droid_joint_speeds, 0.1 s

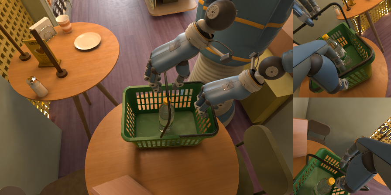R joints 136 -14 35 80 -58 -67 113, 731 -1 411, 0 -1 -100, 65 -76 0, 39, tips 27 43 198, 37 108 200, 7 108 199, -22 107 193. L joints 124 39 34 119 -112 -16 42, 593 158 231, 0 0 -100, -65 76 0, 30, tips 26 -46 198, 37 -102 199, 7 -103 200, -22 -104 194. Torso joints 379. Camera 1107 243 994, -40 -39 -83, -62 78 -7

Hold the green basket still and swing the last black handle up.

[0.00, 0.00, 0.00, 0.00, 0.00, 0.00, 0.00, 0.75, -0.010, 0.001, 0.000, 0.000, 0.000, 0.000, 0.000, -0.014, 0.003, 0.000, 0.000, 0.000, 0.00, 0.00, 0.00, 0.00, 0.00, 0.00, 0.00, 0.80, 0.000, 0.000, 0.000, 0.000, 0.000, 0.000, 0.000, 0.000, 0.000, 0.000, 0.000, 0.000, 0.000]
